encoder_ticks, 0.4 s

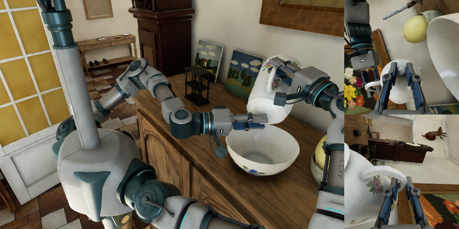R joints 133 83 -93 97 -12 53 -145, 405 -333 1676, 40 91 13, -21 -5 98, 17. L joints 126 -15 -85 102 -151 69 -13, 322 -349 1543, 69 -73 0, 31 29 -90, 20. Torso joints 570. Base. Camera -233 -557 1899, 61 61 -51, 69 -73 -4
3565,2992,995,3151,1914,2656,393,17,3482,1873,1084,3203,326,2833,1897,20,570,0,0,2048

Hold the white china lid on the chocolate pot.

3560,2994,997,3157,1924,2646,374,0,3483,1873,1083,3205,321,2833,1897,0,570,0,0,2048
